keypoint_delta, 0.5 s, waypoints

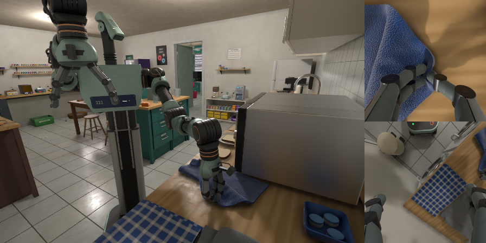R -258 73 465, 0 100 0, 98 0 21, 126, tips 0 -75 146, 12 74 147, -12 74 147. L 96 416 501, 12 99 -3, -69 6 -73, 0, tips 0 11 147, 12 -6 148, -12 -6 147. Camera 1347, -1 29 96, 100 3 0

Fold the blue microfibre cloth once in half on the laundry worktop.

R501500500500499500500500500 L508471508502498492502499492t500487494i500510495m500508496
